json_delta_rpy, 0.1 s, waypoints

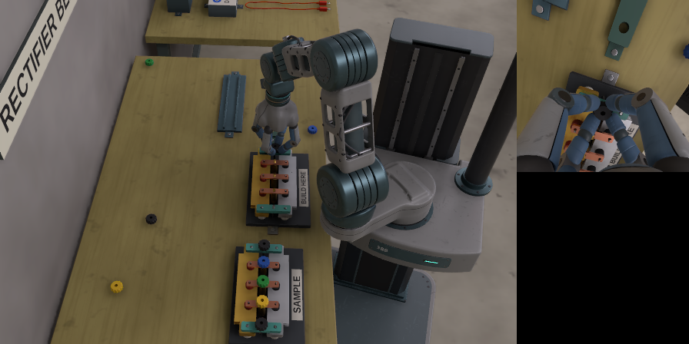R -51 -336 64, 0 0 -100, 17 98 0, 19, tips 0 -19 156, 19 0 157, 0 19 157, -19 0 157. Base. Camera 960 -83 1122, -64 -19 -75, -30 96 1

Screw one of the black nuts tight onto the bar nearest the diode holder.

{"arm": {"position": {"x": -0.4, "y": 0.0, "z": 1.4}, "rotation": {"roll": 0.2, "pitch": 0.0, "yaw": -19.6}, "grip": 0.03, "thumb": {"thumb_x": 0.0, "thumb_y": 28.2, "thumb_z": -17.3}, "index": {"index_x": -42.0, "index_y": 1.0, "index_z": -34.0}, "middle": {"middle_x": 0.0, "middle_y": -43.4, "middle_z": -34.7}, "ring": {"ring_x": 42.1, "ring_y": 1.0, "ring_z": -33.0}}}
